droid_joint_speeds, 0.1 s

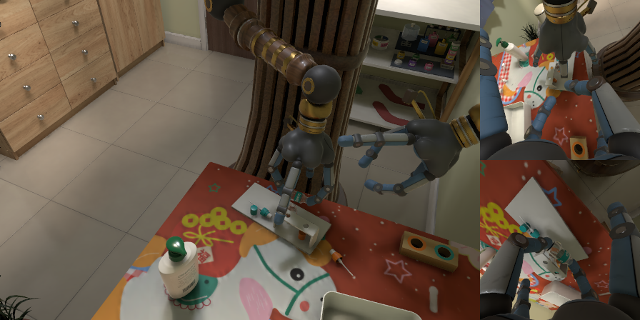R joints -40 6 -22 83 -11 -80 -30, 416 198 74, 27 2 -96, -5 100 1, 52, tips 0 -34 179, 121 0 175, 0 37 179, -121 0 175. L joints -48 -45 54 107 85 -68 20, 382 344 195, 28 -69 -67, -82 -54 21, 32, tips 0 26 179, 146 0 157, 0 -26 179, -146 0 157. Torso joints 597. Base. Camera 1004 375 762, -63 -36 -69, -50 87 0

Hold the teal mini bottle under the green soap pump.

[0.20, -0.26, 0.14, 0.42, 0.30, 0.24, -0.35, 0.81, 0.000, 0.000, 0.000, 0.000, 0.000, 0.000, 0.000, 0.000, 0.000, 0.000, 0.000, 0.000, 0.00, 0.00, 0.00, 0.00, 0.00, 0.00, 0.00, 0.84, 0.000, 0.000, 0.000, 0.000, 0.000, 0.000, 0.000, 0.000, 0.000, 0.000, 0.000, 0.000, 0.000, 0.000, 0.000, 0.00]
